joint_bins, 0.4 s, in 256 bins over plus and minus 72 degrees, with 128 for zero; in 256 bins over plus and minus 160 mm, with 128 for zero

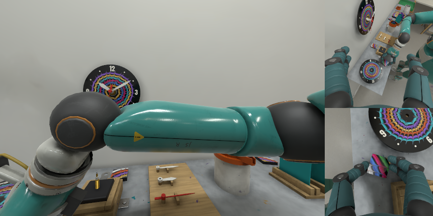R joints 76 19 -69 102 -125 64 -84, 374 183 21, 13 55 -82, 99 -5 13, 43, tips 0 -31 145, 12 27 146, -12 31 146. L joints 43 70 21 99 -62 98 -114, 423 315 349, 27 -77 -58, -92 -38 8, 126, tips 0 75 145, 12 -74 147, -12 -74 147. Torso joints 468. Base. Camera 197 -14 236, 99 -15 -5, -15 -99 0

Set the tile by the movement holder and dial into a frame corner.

133 133 134 136 133 135 133 55 128 128 128 128 128 128 128 128 128 128 128 128 128 128 128 128 255 128 128 128 128 128 128 128 128 128 128 128 128 128
